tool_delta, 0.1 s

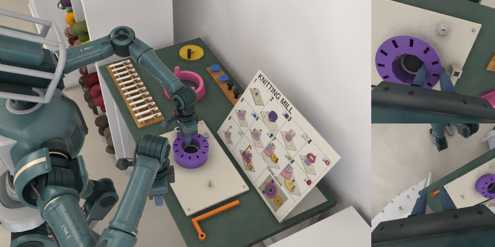R -76 919 562, -1 100 0, -12 -1 99, 31. L -4 1095 906, 0 100 0, -41 0 91, 31. Base. Camera 1143, 0 74 67, 100 0 0

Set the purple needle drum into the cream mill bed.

R500500500 L500500500500500500511 B500500500
